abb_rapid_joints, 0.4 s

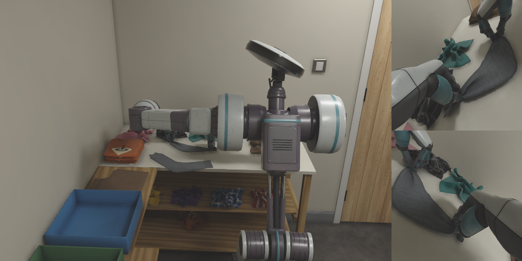R joints 98 2 -94 86 34 -78 85, 712 271 821, 1 0 -100, 99 11 1, 0, tips 20 47 153, 31 63 155, 6 62 153. L joints 95 60 -82 62 119 -54 -63, 804 532 821, -1 0 -100, -65 76 1, 0, tips 19 -49 154, 30 -61 154, 6 -62 154. Torso joints 449. Base. Camera -1295 239 1815, 91 6 -41, 6 -100 0
T_ROB_R: MoveAbsJ [97.9,2.5,-94.1,85.7,34.3,-78.2,84.7], vmax, fine, tool0;
T_ROB_R: g_MoveTo 0.0;
T_ROB_R: Set_thumb [20.5,47.3,153.3];
T_ROB_R: Set_index [30.7,63.4,155.2];
T_ROB_R: Set_middle [6.2,61.8,152.7];
T_ROB_L: MoveAbsJ [94.8,60.3,-82.5,62.0,119.3,-54.1,-62.7], vmax, fine, tool0;
T_ROB_L: g_MoveTo 0.0;
T_ROB_L: Set_thumb [18.7,-48.8,153.6];
T_ROB_L: Set_index [30.2,-61.1,154.5];
T_ROB_L: Set_middle [6.3,-61.8,153.8];
Set_torso [449.3];
Set_base [0.0,0.0,0.0];

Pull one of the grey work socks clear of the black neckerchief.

T_ROB_R: MoveAbsJ [97.8,2.7,-94.2,86.6,34.0,-78.8,85.1], vmax, fine, tool0;
T_ROB_R: Set_thumb [25.1,80.6,138.2];
T_ROB_R: Set_index [28.1,39.0,143.7];
T_ROB_R: Set_middle [6.7,54.4,148.6];
T_ROB_L: MoveAbsJ [94.5,61.0,-82.4,63.3,119.1,-53.7,-62.3], vmax, fine, tool0;
T_ROB_L: Set_thumb [25.0,-83.6,138.3];
T_ROB_L: Set_index [28.1,-38.2,143.4];
T_ROB_L: Set_middle [6.9,-51.6,148.3];
